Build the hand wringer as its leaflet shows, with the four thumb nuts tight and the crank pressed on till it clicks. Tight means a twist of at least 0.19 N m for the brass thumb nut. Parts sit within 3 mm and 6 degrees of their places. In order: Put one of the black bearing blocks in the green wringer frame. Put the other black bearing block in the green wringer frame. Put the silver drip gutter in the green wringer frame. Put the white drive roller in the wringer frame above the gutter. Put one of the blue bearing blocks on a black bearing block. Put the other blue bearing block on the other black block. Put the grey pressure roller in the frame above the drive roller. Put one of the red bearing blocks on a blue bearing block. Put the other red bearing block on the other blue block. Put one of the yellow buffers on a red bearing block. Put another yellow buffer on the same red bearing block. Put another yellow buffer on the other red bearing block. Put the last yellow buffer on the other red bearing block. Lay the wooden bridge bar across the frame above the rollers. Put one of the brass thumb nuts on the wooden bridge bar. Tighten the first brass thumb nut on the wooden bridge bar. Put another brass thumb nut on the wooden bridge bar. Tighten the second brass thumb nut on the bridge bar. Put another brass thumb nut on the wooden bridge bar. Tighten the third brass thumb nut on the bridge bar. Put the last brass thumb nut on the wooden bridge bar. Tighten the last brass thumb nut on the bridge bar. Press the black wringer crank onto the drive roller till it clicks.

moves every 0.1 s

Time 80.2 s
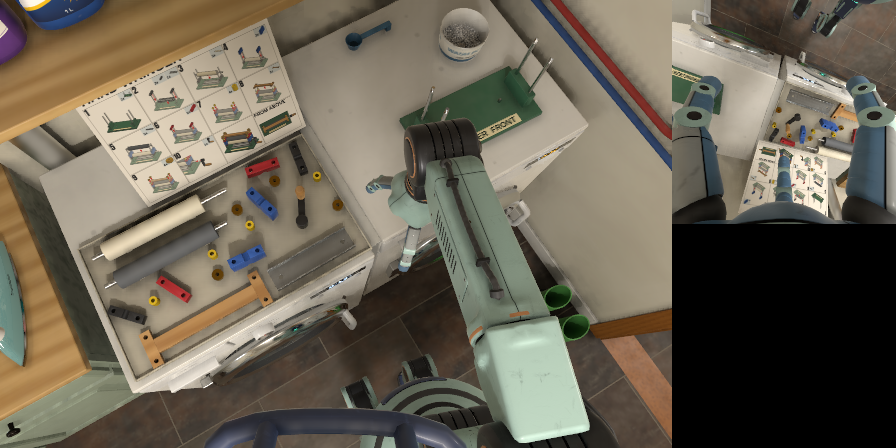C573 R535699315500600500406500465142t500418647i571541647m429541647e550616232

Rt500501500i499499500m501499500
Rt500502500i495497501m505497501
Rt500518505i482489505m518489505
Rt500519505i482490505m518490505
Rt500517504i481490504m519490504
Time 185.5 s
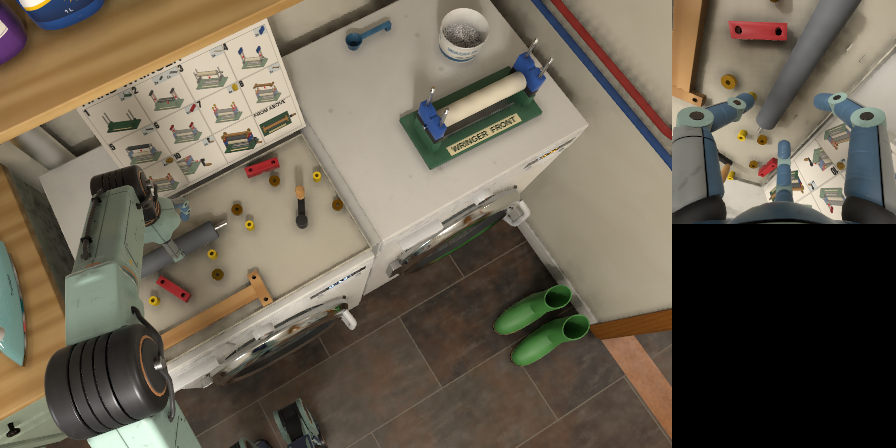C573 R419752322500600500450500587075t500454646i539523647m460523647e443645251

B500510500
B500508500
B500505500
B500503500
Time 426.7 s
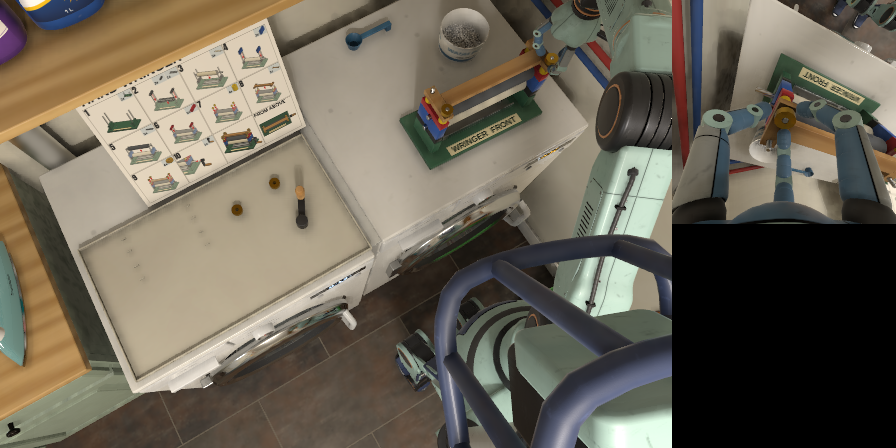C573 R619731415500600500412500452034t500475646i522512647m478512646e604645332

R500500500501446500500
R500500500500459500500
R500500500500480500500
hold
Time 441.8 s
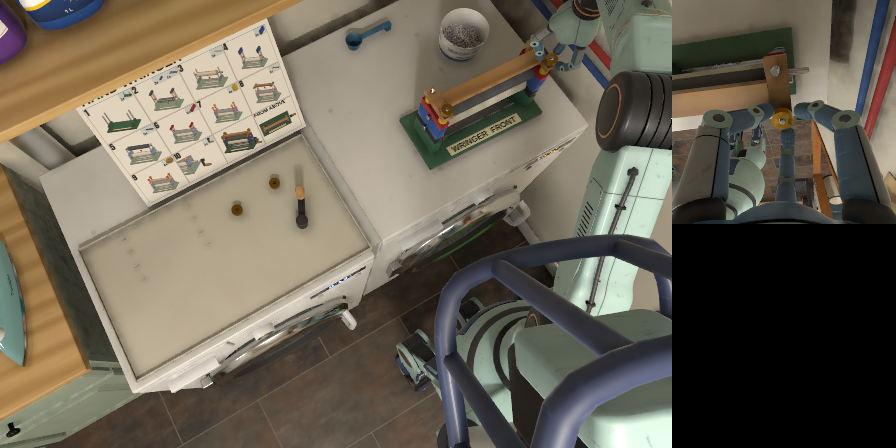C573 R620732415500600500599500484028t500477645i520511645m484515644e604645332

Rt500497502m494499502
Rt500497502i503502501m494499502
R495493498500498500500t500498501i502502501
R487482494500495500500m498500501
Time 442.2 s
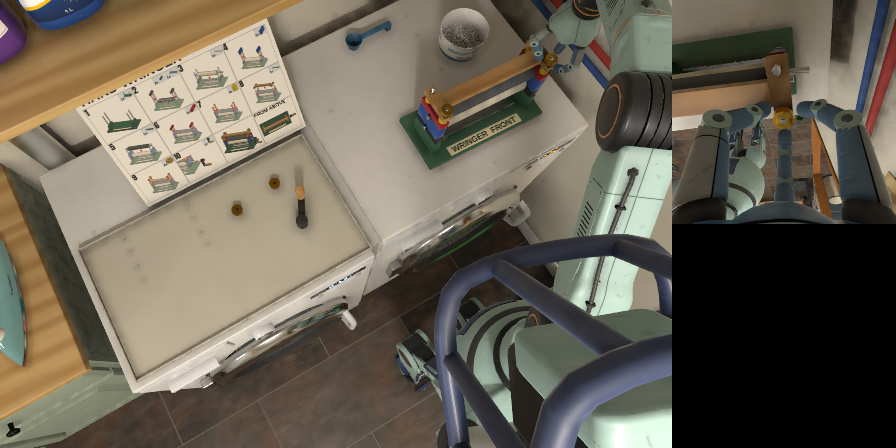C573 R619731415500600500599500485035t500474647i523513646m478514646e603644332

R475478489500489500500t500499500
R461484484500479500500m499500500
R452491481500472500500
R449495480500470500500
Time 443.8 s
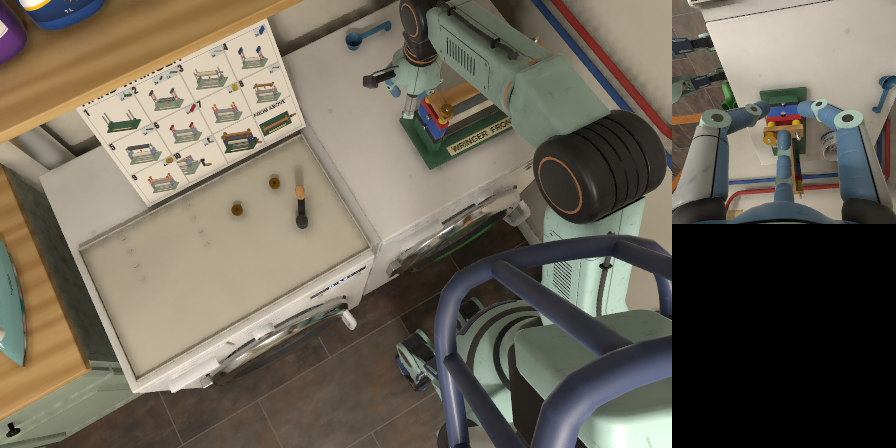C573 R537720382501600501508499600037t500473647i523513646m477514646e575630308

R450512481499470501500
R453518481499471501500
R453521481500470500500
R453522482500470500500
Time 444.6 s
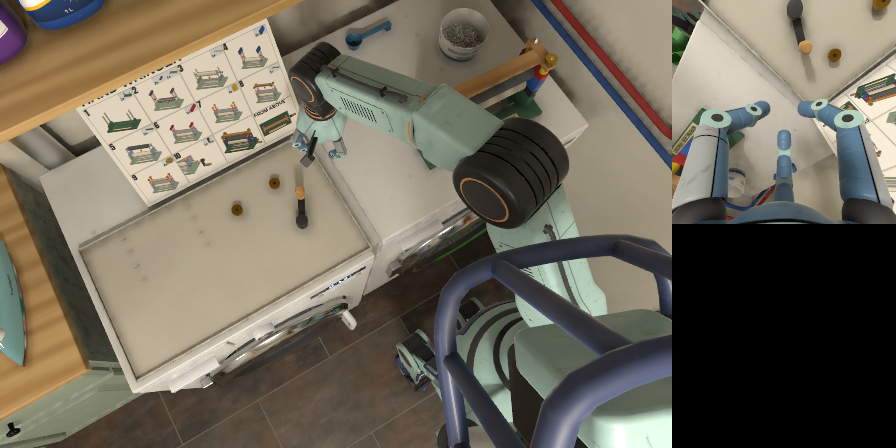C573 R498736366500600501430500572037t500473647i523513646m477514646e554640310

R454522481500470501500
R454523481500471500500
R454523482500471500500
R453523482500470501500
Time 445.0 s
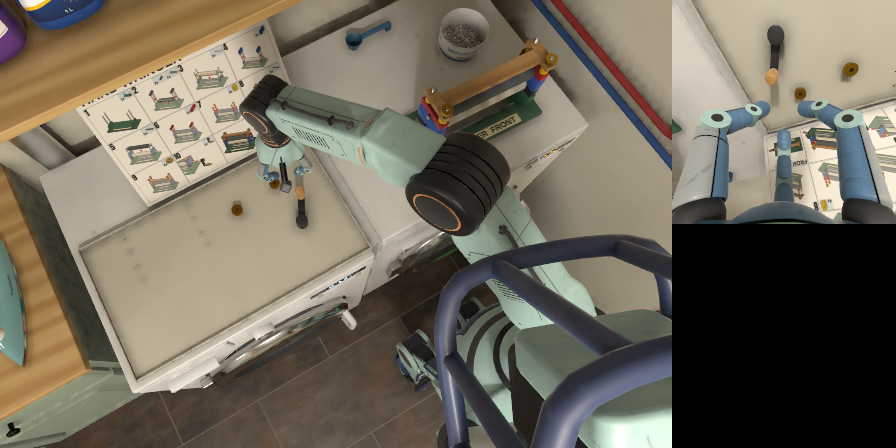C573 R475747357501600500404501529037t500473647i523513646m477514646e541651310

R453523482500470501500
R455523482500471501500
R458522483500472501500
R463521485500475501500
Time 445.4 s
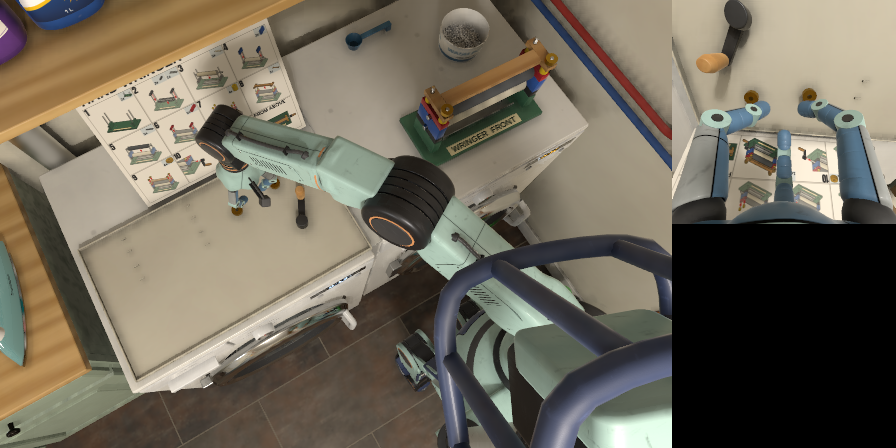C573 R456757349500600500401501484037t500473647i523513646m477514646e528666309

R471519489500482501500
R481517493500489501500
R490512496500494501500
hold
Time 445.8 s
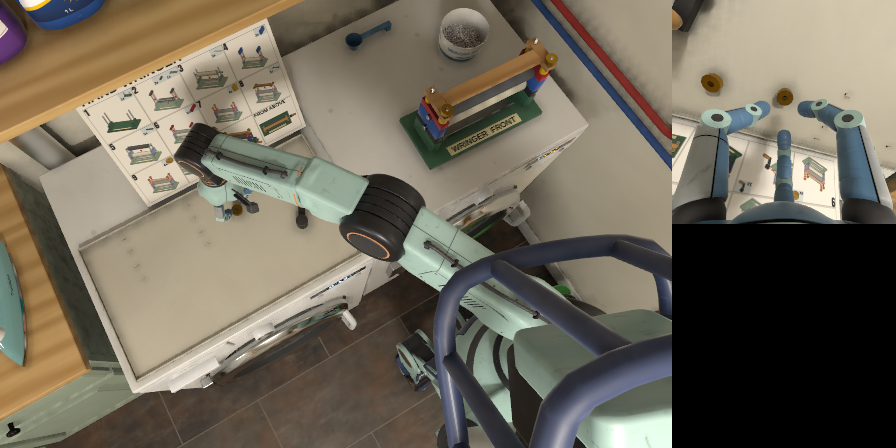C573 R446764345500600500406500465037t500473647i523513646m477514646e521677308

R499501500
hold
hold
hold
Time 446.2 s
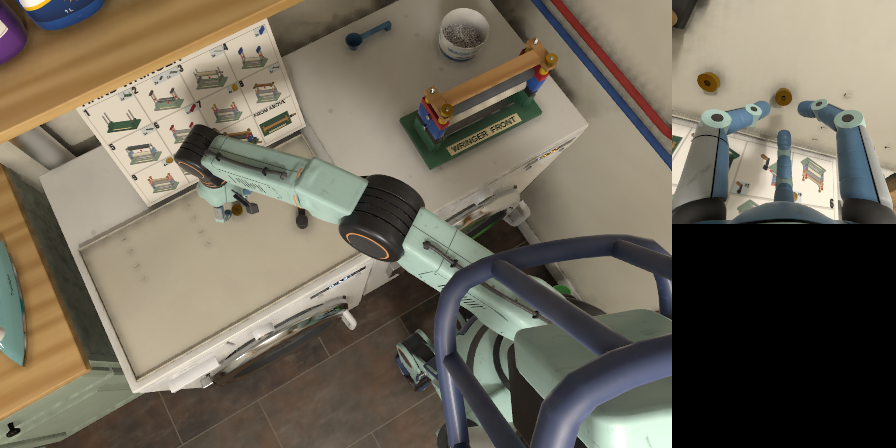C573 R446764345500600500406500465037t500473647i523513646m477514646e521677308

R504510499
R507520498
R506522499500500499500
R503520500
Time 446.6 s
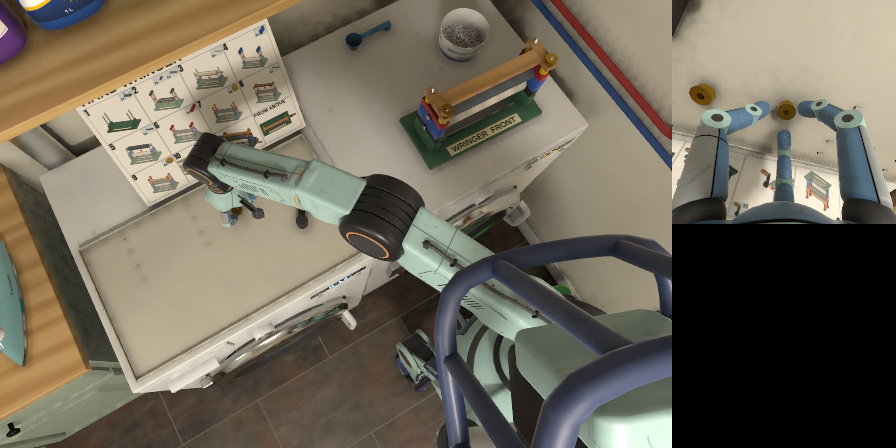C573 R448772345500600500406500465037t500473647i523513646m477514646e521678308

R501517500
R500513500
R500506500
R500502500
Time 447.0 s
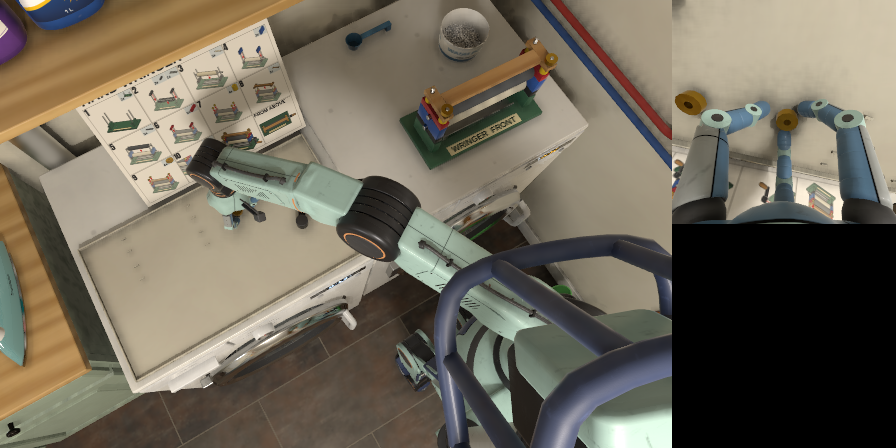C573 R448776345500600500406500465037t500473647i523513646m477514646e520681309

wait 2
Rt500512500i490494500m510494500
hold
Rt500506500i495497500m505497500
Rt500504497i492496496m506496496
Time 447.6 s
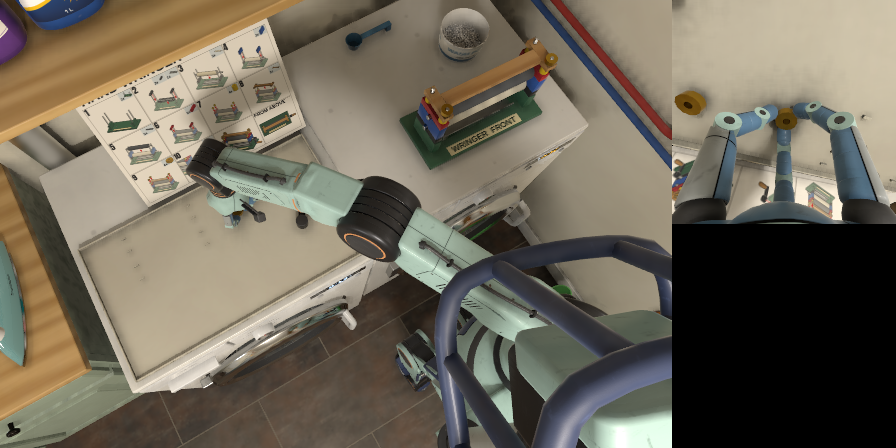C573 R448776345500600500406500465022t500483647i518510647m483510647e520681308

Rt500508495i487492493m512493493
Rt500511494i483490490m516492491
R504493502i484491492m515493492
R511480505501499500500i485492492
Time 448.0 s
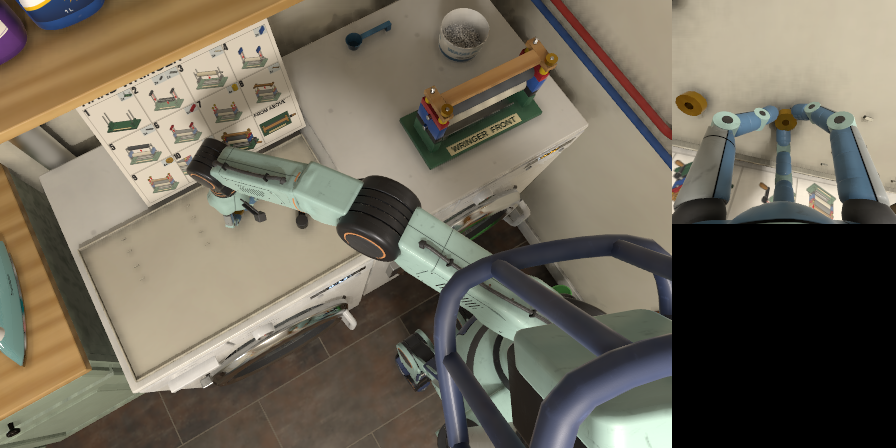C573 R449776345500600500406500465019t500484645i516509646m484509646e521680309

R522472511501496500500
R535472517500494500500
R543475520499492500500
R546477522500492500500
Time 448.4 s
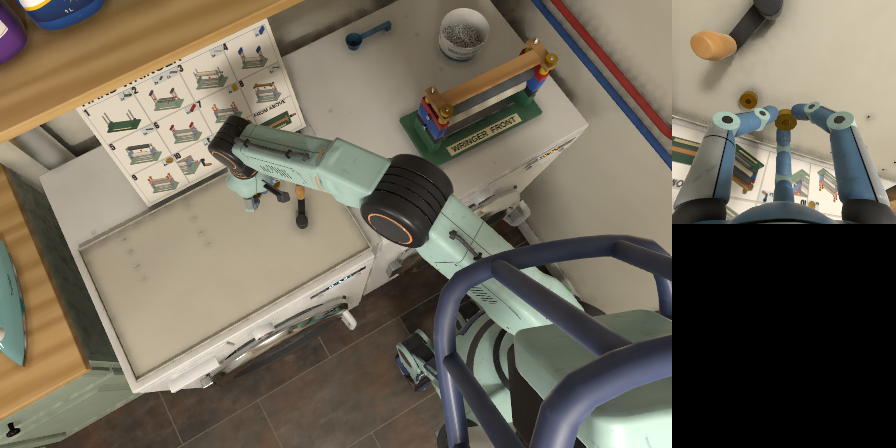C573 R463764352500600500410500457019t500484645i516509646m484509646e531664311

R545480522500492499500
R546479522500492499500
R546479522500492499500
R546479522500491499500
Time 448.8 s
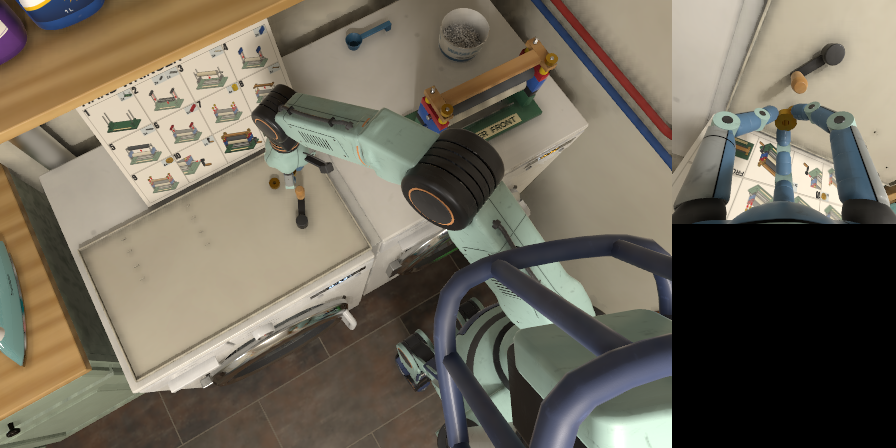C573 R483755361499600501416500446019t500484645i516509646m484509646e543651313

R546480522500491499500
R546480522500492499500
R545480522500492499500
R545479522500492499500
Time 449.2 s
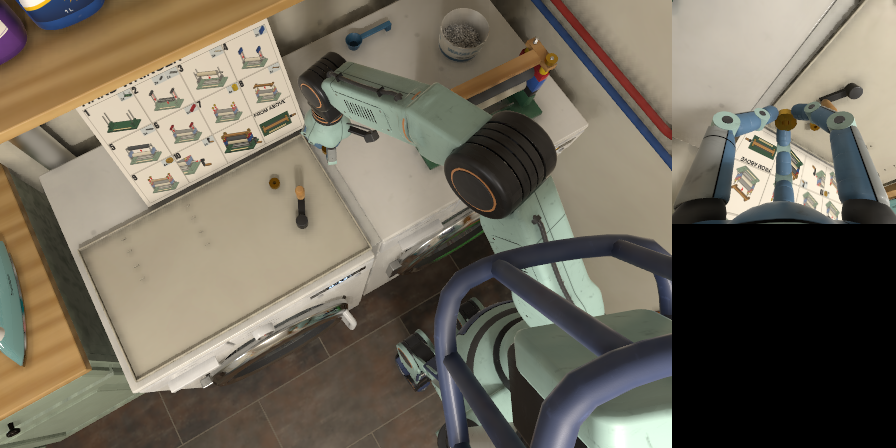C573 R503746371500600501423500436019t500484645i516509646m484509646e556642314

R545479522500492499500
R546480522500492499500
R546480522500492499500
R546479522500492499500
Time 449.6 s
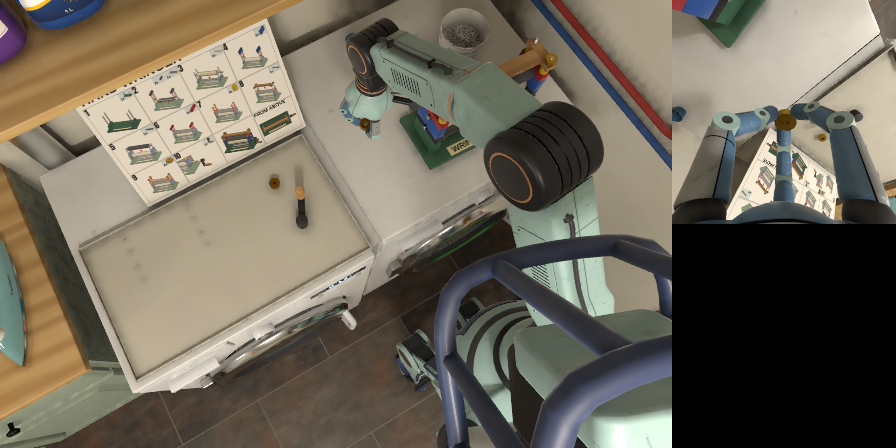C573 R520738380500600501431500428019t500484645i516508646m484509646e566637315

R546479522500492500500t500509496i485494493m515492492
R546479522500492500500
R543482521500492499500
R539484519500493499500
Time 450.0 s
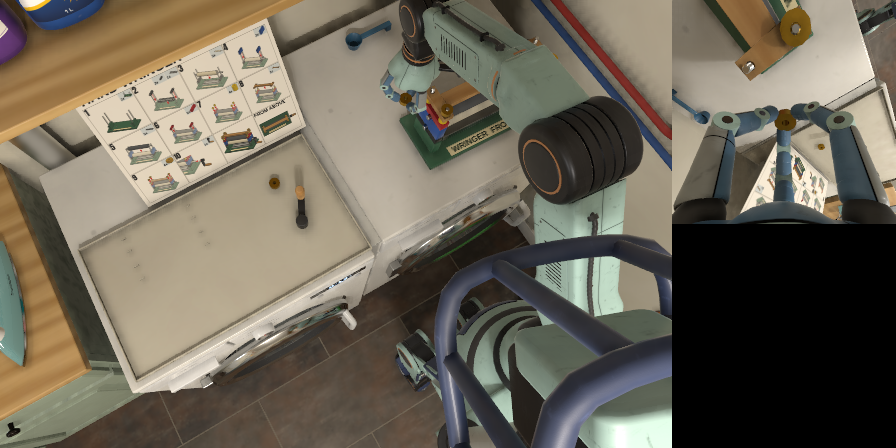C573 R543728390500600500441500419019t500484645i516508646m484509646e575634315

R531489515500494499500
R523495511501496499500
R514499507
Ri485495493m515492492
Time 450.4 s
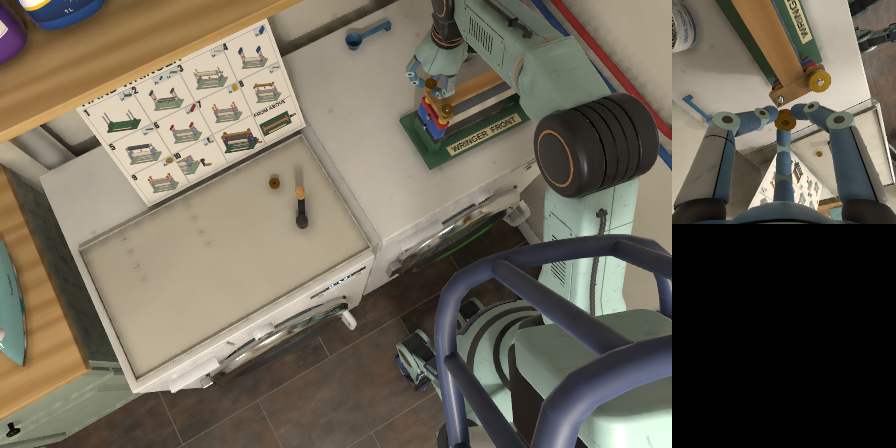C573 R553725395500600501446501416019t500484645i516508646m484509646e579634316

hold
R500500500
hold
hold
hold
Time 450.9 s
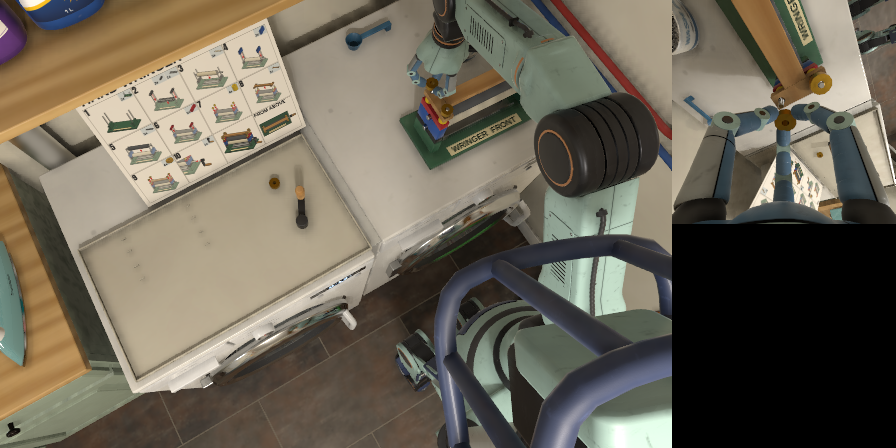C573 R554725396501600501446501416019t500484645i516509646m484509646e579634317

R504501502499500500500
R508503504498500500500
R507505504
R503505502
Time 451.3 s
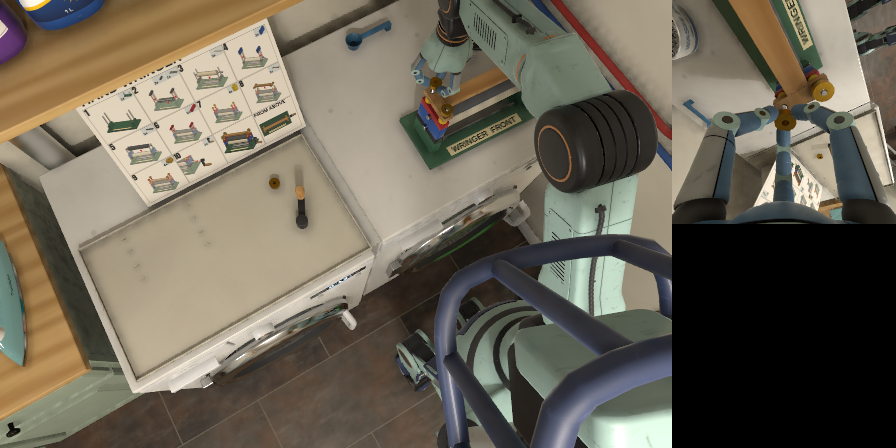C573 R556726397501600499446500416019t500484645i516509646m484509646e579635318

R501504501
R499503500
R498503500
R498503500
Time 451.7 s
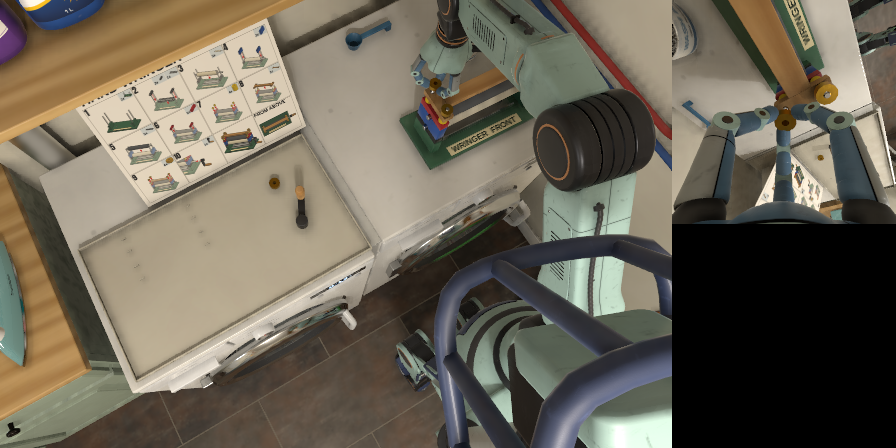C573 R556728397501600499446500416019t500484645i516509646m484509646e579635319

R499503500
R500503500
R501502500
hold
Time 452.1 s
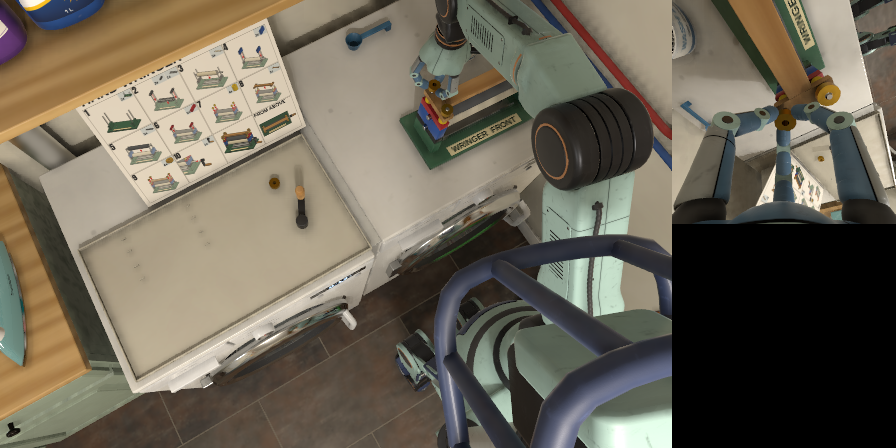C573 R556729397501600499446500416019t500484645i516509646m484509646e579636319

R500500500
hold
hold
R500502500
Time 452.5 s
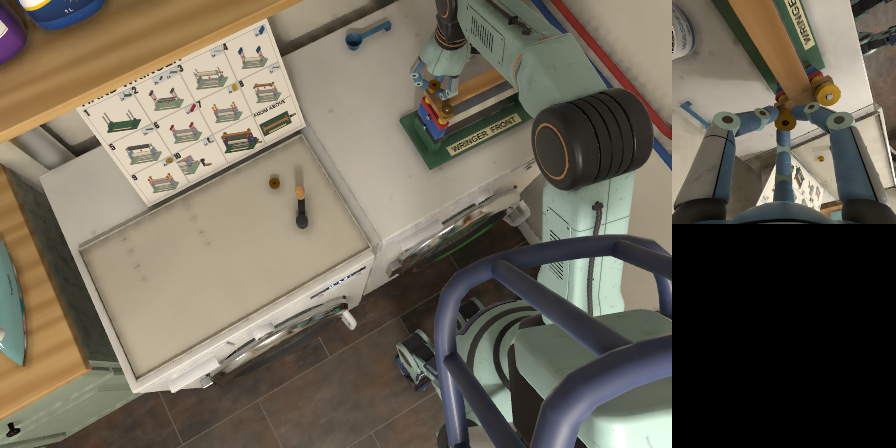C573 R556729397501600499446500416019t500484645i516509646m483509646e579636319

R500504500t499509496i485495493m516491491
R500505500500500501500
R500505500
R500504500
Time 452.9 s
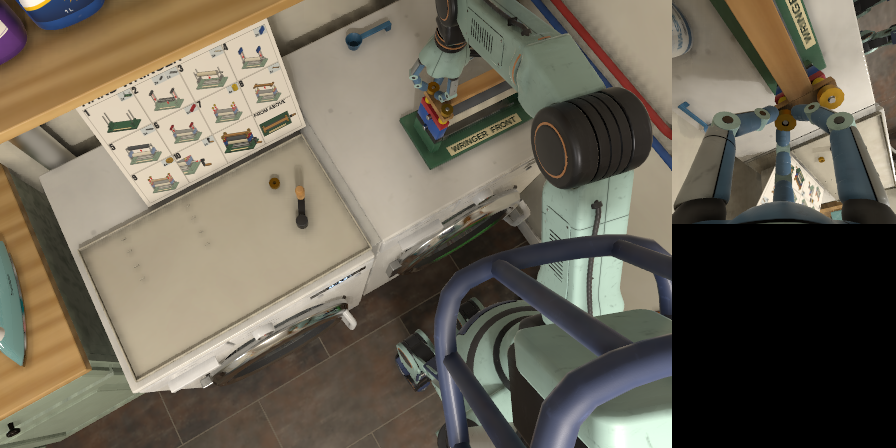C573 R556731397500600499446499416019t500484645i515509646m483508646e579636320

R499502500501503500500
R499502500500522500500
R499502500500542500500
R499502500500551500500
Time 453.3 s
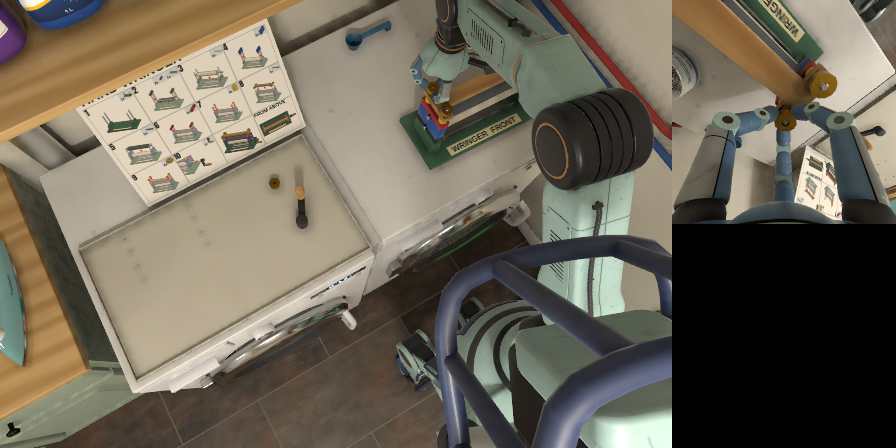C573 R556732397500600500417500444019t500484645i516509646m484508645e579636320

R499502501500552500500
R499502501499553500500
R499501501499554500500
R499502501500553500500
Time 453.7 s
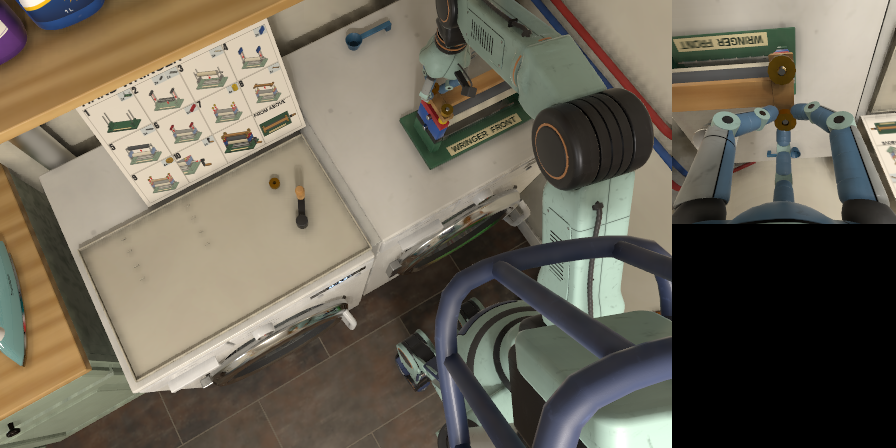C573 R556732396500600500402500520019t500484645i516508646m484508645e579636320

R499502502500552500500
R499501502500553500500
R499501502500553500500
R500502502500553500500
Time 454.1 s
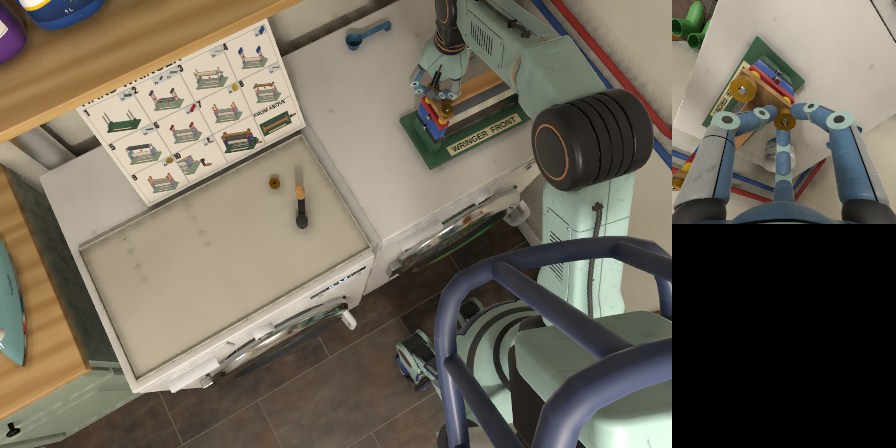C573 R555732396500600500437500578019t500483646i516508646m484508645e579636319

R500501502500552500500
R500501503500553500500
R500501503500553500500
R501501502500553500500
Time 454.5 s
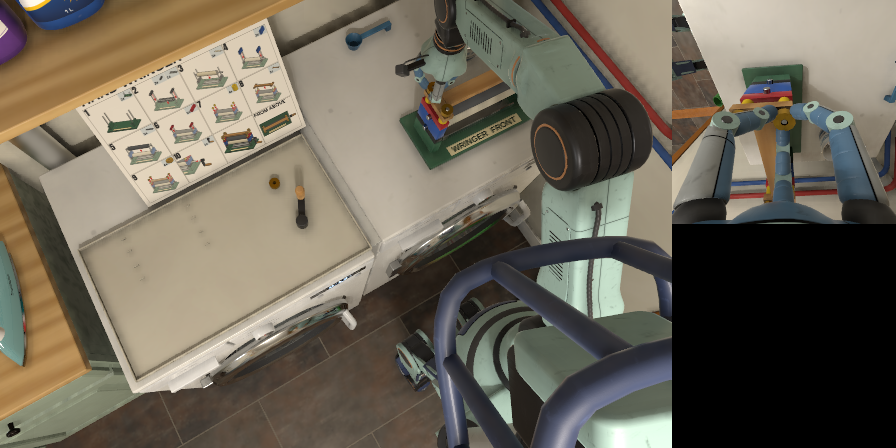C573 R555732396500600500521500598019t500483646i516507646m484508645e579636319

R501501502500553500500t499510495i485498493
R501501502500552500500
R501501502500553500500
R501501502500554500500
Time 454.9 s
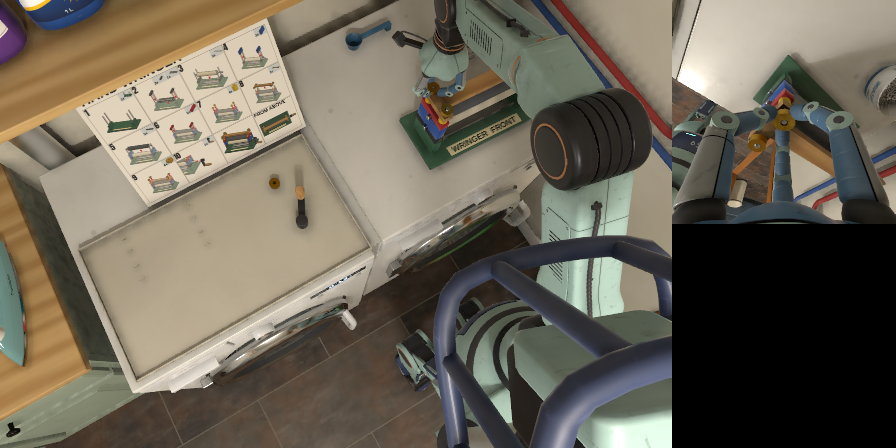C573 R555732397499600500584501554019t500483645i516508645m484507645e579636320

R501501502500554500500
R502501501500552499500
R502501501500553499500t499510495i487497494m516493492
R501501501500553500500
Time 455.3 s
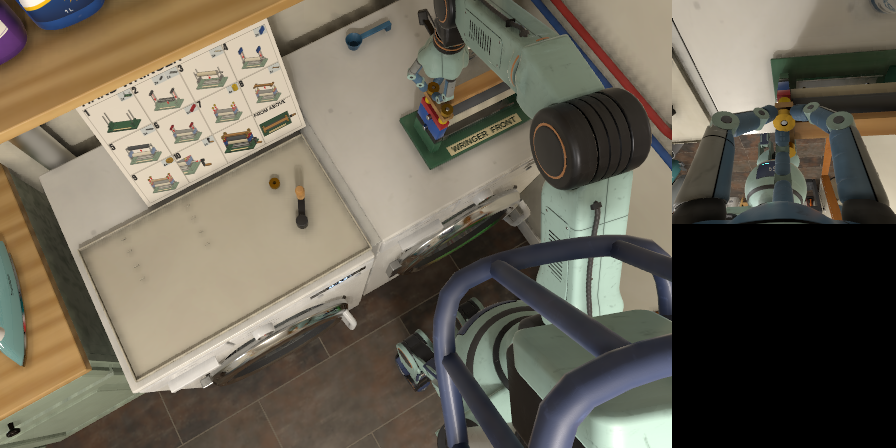C573 R555732397500600500598500479019t500483645i515508645m483507645e579636320

R501501501500554500500
R502501501500553500500
R501501501499549500500
R501501500499531500500
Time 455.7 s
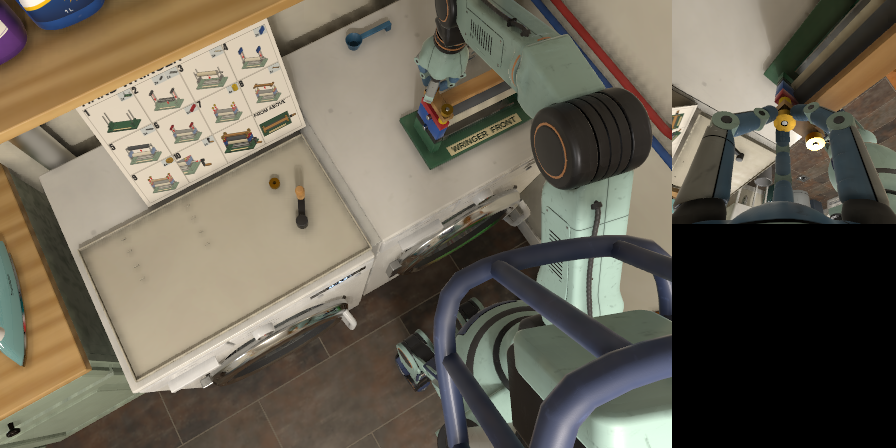C573 R555732397499600500564500423019t500483645i515508645m483508645e579636320

R501501500500512499500
hold
hold
R501500500t499507497i490497496m512495494
R500499500t500502499i497499499m504498498
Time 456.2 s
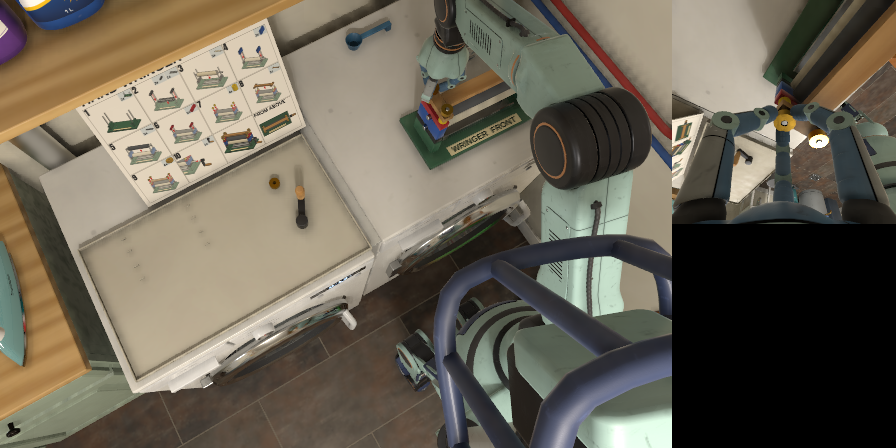C573 R555732397500600500555500417019t500483645i515508645m483508646e579636320

R500498499t500499500i501501500m499500500
R500497499500496500500t500497500i503502500m498501500
R500498500500477500500t500496500i503502500m497502500
R500499500500457501500
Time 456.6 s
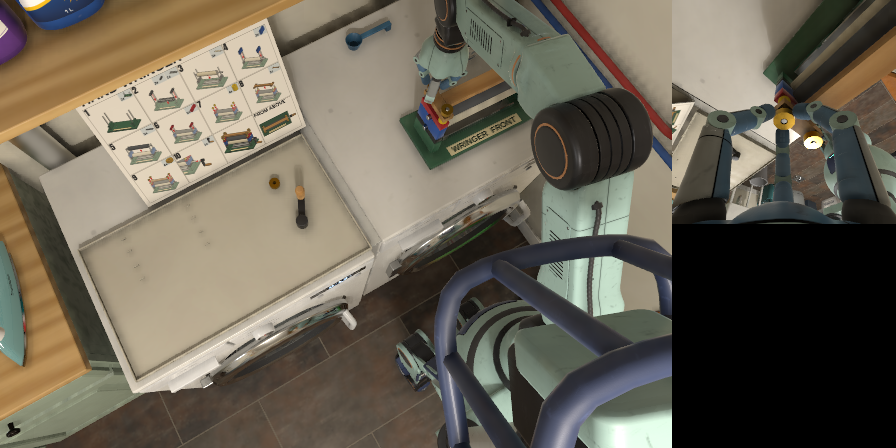C573 R555731397500600500573500432026t500479645i519510646m480509646e579636319

R500500500500448501500
R500500500501446500500t500498500i502501500m499502500
R500500500501445500500t500497501i502502501m499502501
R500500500500446500500i502502501m499502501
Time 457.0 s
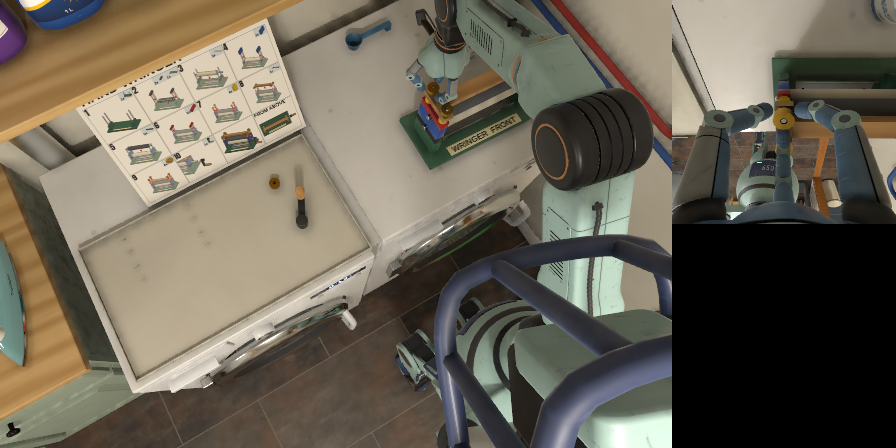C573 R555731397500600500600500506031t500476646i521512646m479511646e579636319

R500500500500447500500t500498501
R500500500500446500500i501501500
R500500500500446500500
R500500500500447500500
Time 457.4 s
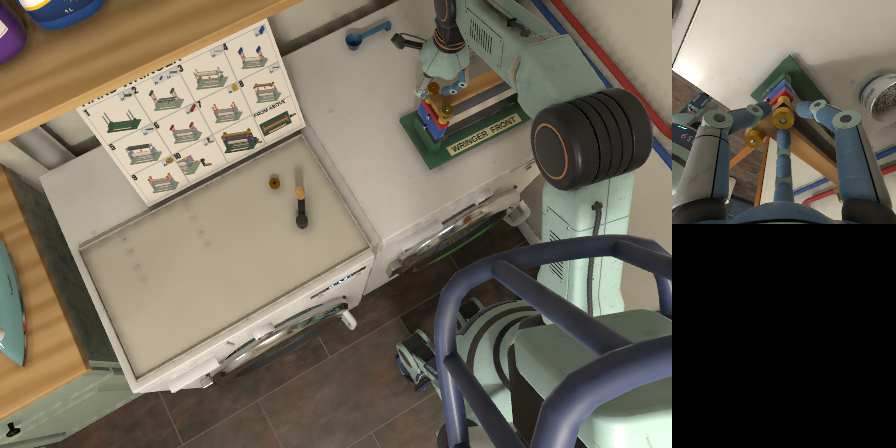C573 R555731397500600500564500577033t500475646i522513646m478512647e579636319

R500500500500446501500
R500500500500446501500
R500500500500446500500
R500500500501446500500
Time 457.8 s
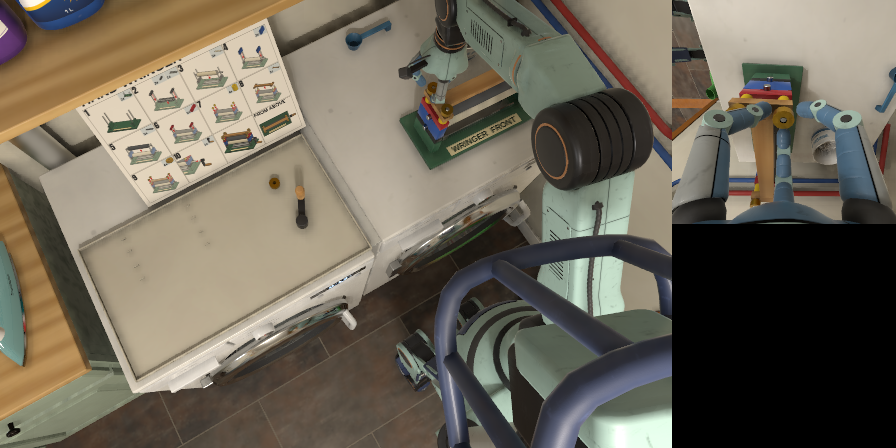C573 R555731397500600500489500599034t500475647i522513646m478512647e579636319

R499500500500446500500
R500500500500446500500
R500500500500445500500
R500500500500446500500
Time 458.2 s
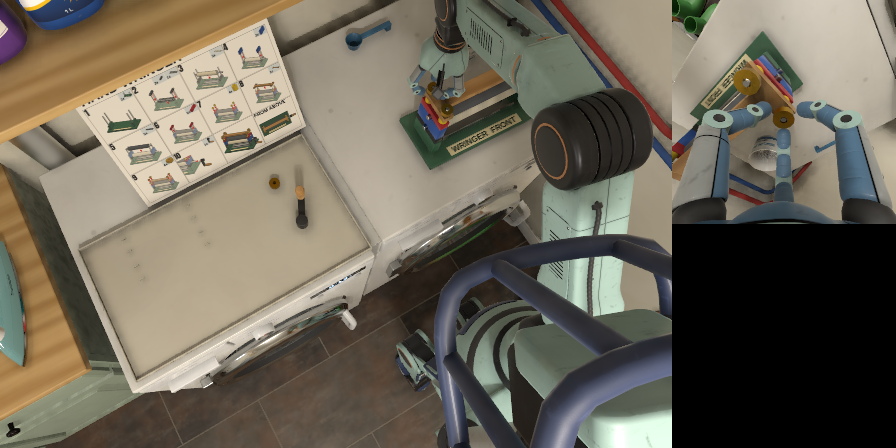C573 R555731397500600500426500567034t500475647i522513646m478512647e579636319

R500500500500446500500
R500500500501446500500
R500500500501447500500
R500500500500446500500
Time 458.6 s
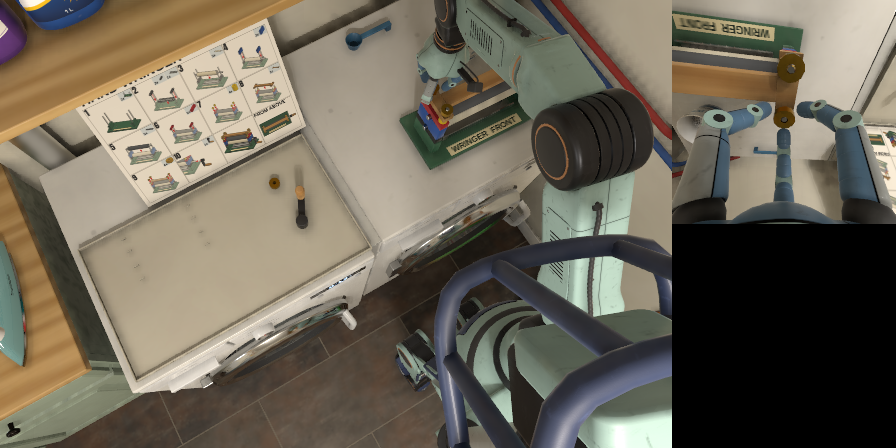C573 R555731397500600500402500483034t500475647i522513646m478512647e579636319

R500500500500446500500
R500500500500446500500
R500500500500446500500
R500500500500446500500
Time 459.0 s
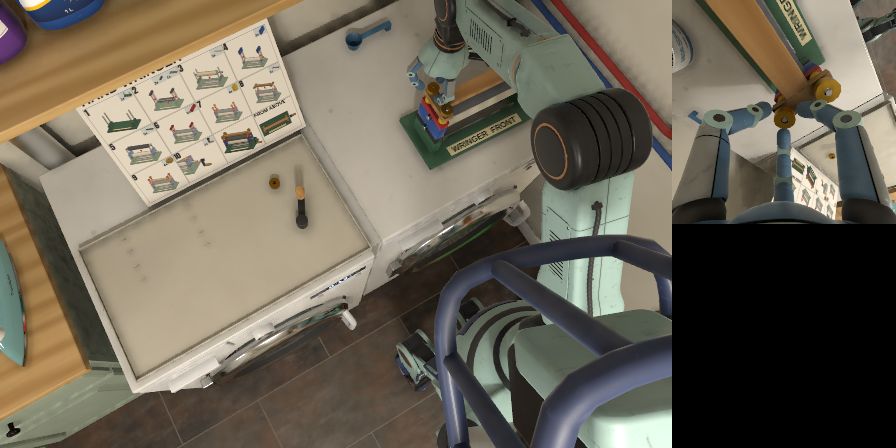C573 R555731397500600500437500423034t500475647i522513646m478512647e579636319

R500500500500446501500
R500500500500450501500
R500500500501468500500
hold
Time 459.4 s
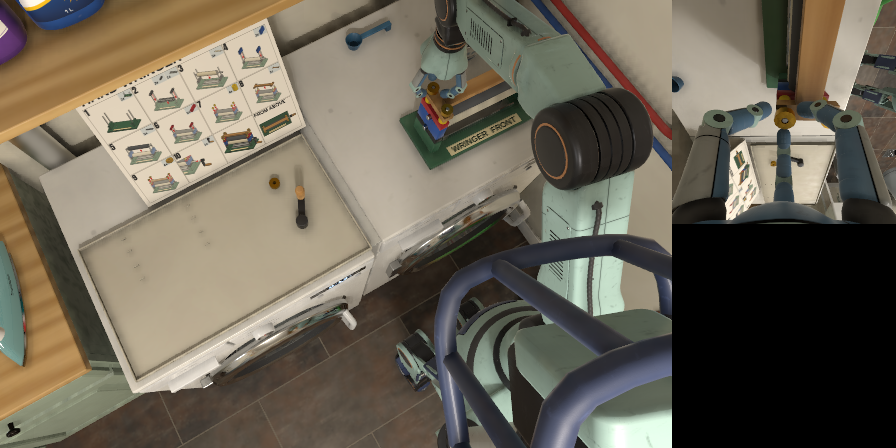C573 R555731397500600500500500400034t500475647i522513646m478512647e579636319

hold
R500500500500500500500
hold
Rt500506500i495497500m505497500
Rt500503499i498499499m503499499
R500501500t500509497i489493495m512494495
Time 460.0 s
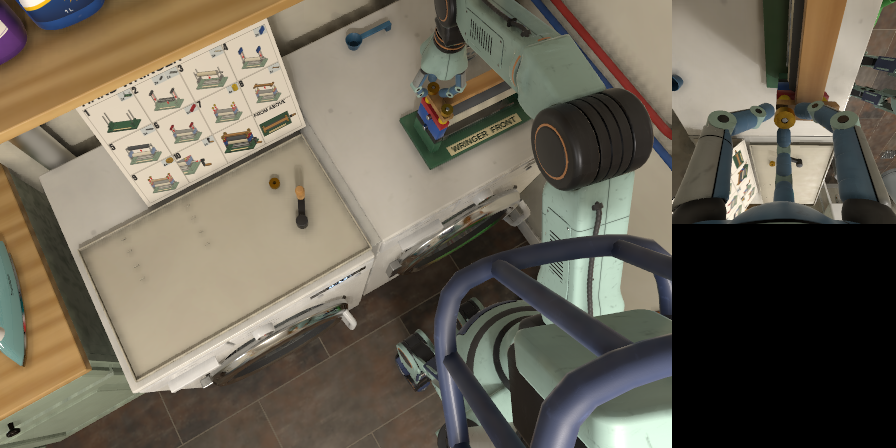C573 R555731397500600500500500400026t500479646i519511646m482510646e579636319

Rt500504500i496498500m504498500
Rt500502501i501501501m498501501
Rt500503499i495497498m505497498
Rt500511494i485491491m516491490
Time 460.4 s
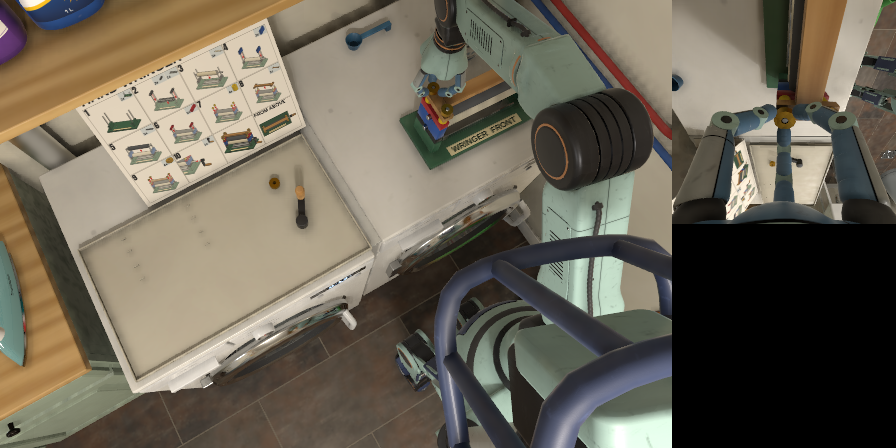C573 R555731397500600500500500400021t500482646i516510645m484509646e579636319

Rt500518489i476486484m525486483
Rt500517490m523487484
Rm522488486
Rt500515492
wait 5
